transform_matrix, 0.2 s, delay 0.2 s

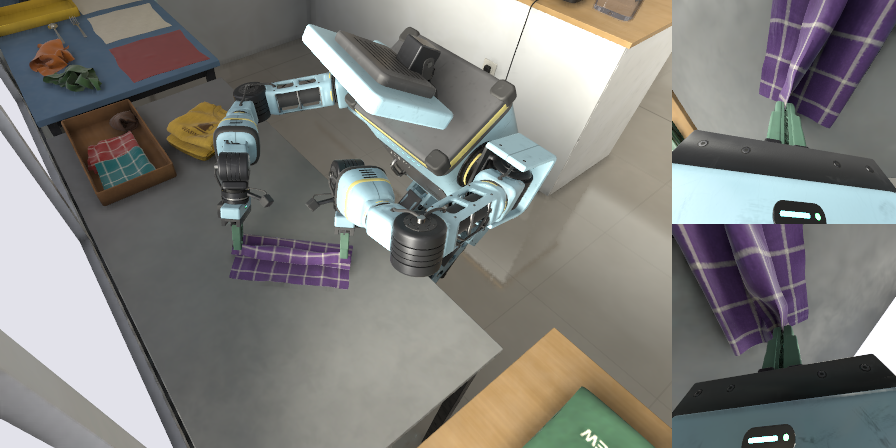R 608 -104 49, 30 34 -89, 58 68 45, 2. L 402 80 51, 29 34 -89, -58 -67 -45, 2. Base. Camera 814 615 954, -38 -53 -76, -81 59 0
right matrix: -0.761 0.577 0.296 0.608 0.649 0.681 0.339 -0.104 -0.006 0.450 -0.893 0.049; gripper: 0.002
left matrix: 0.757 -0.584 0.294 0.402 -0.653 -0.674 0.344 0.080 -0.003 -0.452 -0.892 0.051; gripper: 0.002
base: 0.000 0.000 0.000

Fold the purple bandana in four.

right matrix: -0.761 0.570 0.311 0.612 0.649 0.678 0.345 -0.100 -0.014 0.464 -0.886 0.041; gripper: 0.003
left matrix: 0.755 -0.581 0.305 0.406 -0.656 -0.666 0.354 0.084 -0.003 -0.467 -0.884 0.042; gripper: 0.003
